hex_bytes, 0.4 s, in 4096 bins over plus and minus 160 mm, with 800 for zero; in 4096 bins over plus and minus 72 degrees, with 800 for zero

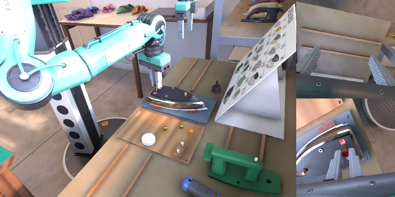R -10 376 611, 1 100 1, -70 0 72, 12. L 128 267 828, -1 100 0, 48 0 88, 91. Base. Camera 1254, -6 58 81, 99 11 0

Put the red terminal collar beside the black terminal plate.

8048038DF7FB80E800E8F8008008008008008002BD800800800
